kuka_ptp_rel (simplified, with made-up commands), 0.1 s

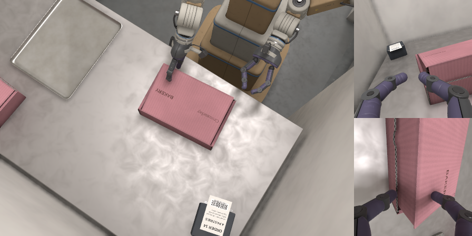R joints 20 -1 -36 83 19 -76 17, 481 -119 117, 46 2 -89, 89 0 46, 55, tips 0 -34 145, 0 37 146. L joints -5 8 -52 91 48 -9 86, 427 132 155, 97 -5 -25, -10 -98 -20, 17, tips 0 17 146, 0 -17 147. Torso joints 708. Base. Camera 860 101 1360, -19 -11 -98, -47 88 -1

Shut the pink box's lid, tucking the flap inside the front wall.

R: PTP_REL {A1 0.30, A2 -0.80, A3 1.06, A4 -1.49, A5 -0.66, A6 -0.81, A7 -0.38}
R: GRIP(57.1)
L: GRIP(17.9)
